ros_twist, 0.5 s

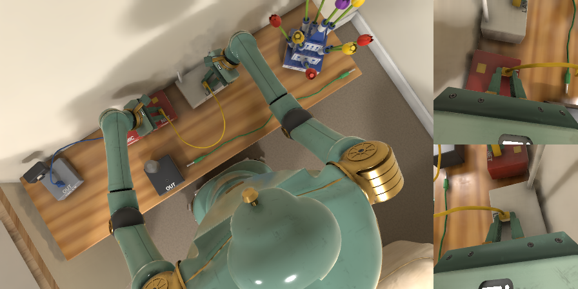R 481 -120 65, -2 63 -77, 100 4 0, 19. L 484 72 65, -3 -57 -82, -100 5 0, 19. Base. Camera 205 26 1227, 7 -5 -100, -54 -84 0

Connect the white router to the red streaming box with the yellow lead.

right_twist: {linear: {x: 0.000, y: 0.000, z: 0.000}, angular: {x: 0.00, y: 0.00, z: 0.00}}
right_gripper: {position: 0.036}
left_twist: {linear: {x: 0.001, y: -0.001, z: -0.001}, angular: {x: 0.00, y: 0.01, z: -0.02}}
left_gripper: {position: 0.036}
cmd_vel: {linear: {x: 0.000, y: 0.000}, angular: {z: 0.000}}
